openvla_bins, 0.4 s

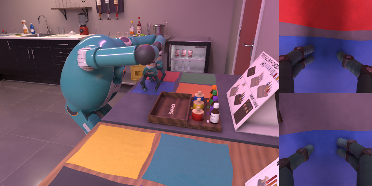R 70 -23 1258, 2 93 38, -95 -10 30, 46, tips 0 -32 145, 12 30 146, -12 30 146. L 124 -93 1423, 3 92 38, 95 9 -30, 46, tips 0 32 145, 12 -31 146, -12 -31 146. Base. Camera 485, -2 -92 -38

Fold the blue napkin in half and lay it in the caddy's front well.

128 132 130 128 128 128 93 128 128 128 128 128 128 128 128 128 128 131 129 128 128 128 92 128 128 128 128 128 128 128 128 128 128 128 128
